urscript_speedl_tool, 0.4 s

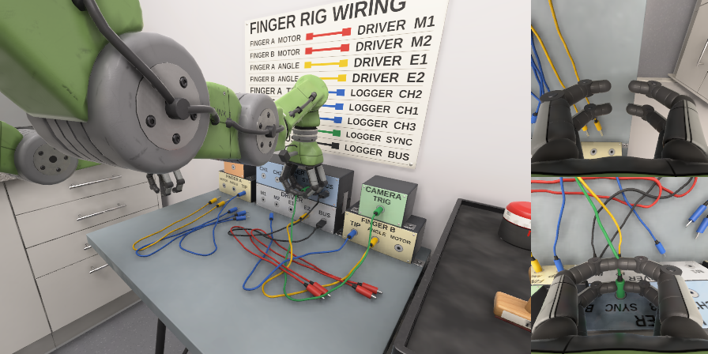R 97 270 646, 0 100 0, -75 -1 66, 0, tips 19 -6 130, 18 4 129, -18 12 129, -18 -10 129. L -299 310 751, 0 100 0, -76 0 65, 21, tips 18 18 131, 18 -19 130, -18 -18 131, -18 18 131. Base. Camera 370, 0 32 95, 100 -1 0

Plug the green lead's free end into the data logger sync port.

speedl(in_tool([0.000, 0.002, 0.002, 0.00, 0.00, 0.00]), a=5) # right
rq_move(207) # right
set_thumb([0.000, -0.069, 0.028]) # right
set_index([0.000, 0.094, 0.042]) # right
set_middle([0.000, 0.070, 0.040]) # right
set_ring([0.000, -0.076, 0.041]) # right
speedl(in_tool([0.001, 0.000, -0.001, 0.00, 0.00, 0.00]), a=5) # left
rq_move(212) # left
set_thumb([0.000, 0.000, 0.000]) # left
set_index([0.000, 0.000, 0.000]) # left
set_middle([0.000, 0.000, 0.000]) # left
set_ring([0.000, 0.000, 0.000]) # left
set_base([0.000, 0.000, 0.000])
